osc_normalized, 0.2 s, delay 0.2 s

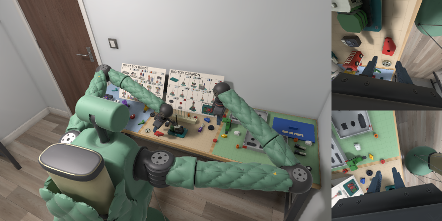R 514 -427 211, 0 0 -100, -100 9 0, 30. L 511 -17 58, 11 45 -89, -97 24 0, 51. Camera -435 -554 1058, 71 34 -62, 36 -93 -10

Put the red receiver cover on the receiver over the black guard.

[0.000, 0.000, 0.000, 0.000, 0.000, 0.000, 0.46, 0.000, 0.004, -0.001, 0.006, 0.001, 0.002, 0.08]
